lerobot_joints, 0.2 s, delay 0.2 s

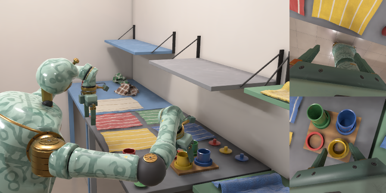R joints 110 39 -74 97 -134 96 3, 684 -154 838, 41 21 -89, 42 -91 -2, 69. L joints 147 57 -90 135 163 -119 120, 399 210 913, 0 0 -100, 0 -100 0, 110. Torso joints 91. Base. Camera 66 -1205 1408, 38 89 -26, 92 -39 1
{"right_j1.pos": 109.6, "right_j2.pos": 38.9, "right_j3.pos": -73.9, "right_j4.pos": 96.6, "right_j5.pos": -134.0, "right_j6.pos": 96.1, "right_j7.pos": 2.6, "right_grip.pos": 63, "left_j1.pos": 147.4, "left_j2.pos": 56.6, "left_j3.pos": -90.4, "left_j4.pos": 134.6, "left_j5.pos": 163.4, "left_j6.pos": -118.9, "left_j7.pos": 120.2, "left_grip.pos": 100, "t1.pos": 90.6, "forward.pos": 0.0, "left.pos": 0.0, "turn_left.pos": 0.0}

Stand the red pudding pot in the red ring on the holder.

{"right_j1.pos": 113.0, "right_j2.pos": 40.3, "right_j3.pos": -73.3, "right_j4.pos": 102.5, "right_j5.pos": -133.4, "right_j6.pos": 100.7, "right_j7.pos": 5.3, "right_grip.pos": 63, "left_j1.pos": 147.4, "left_j2.pos": 56.6, "left_j3.pos": -90.4, "left_j4.pos": 134.6, "left_j5.pos": 163.4, "left_j6.pos": -118.9, "left_j7.pos": 120.2, "left_grip.pos": 100, "t1.pos": 90.6, "forward.pos": 0.0, "left.pos": 0.0, "turn_left.pos": 0.0}
